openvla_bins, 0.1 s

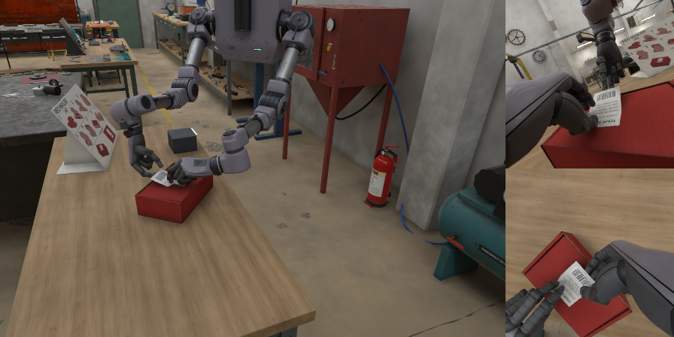R -329 1 1204, 83 55 4, -54 79 28, 25, tips 15 29 124, 23 70 126, 5 68 125, -11 40 66, -27 38 59. L -250 41 1175, -62 63 47, 78 45 43, 18, tips 15 -34 122, 22 -66 125, 5 -68 126, -11 -40 66, -27 -38 60. Base. Camera 1447, 1 -89 -45

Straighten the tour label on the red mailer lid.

123 122 128 128 128 128 58 128 128 128 128 127 128 128 126 128 128 128 128 128 128 128 128 128 128 128 128 128 148 129 128 128 128 128 128 128 128 128 128 128 128 128 128 128 128 128 128
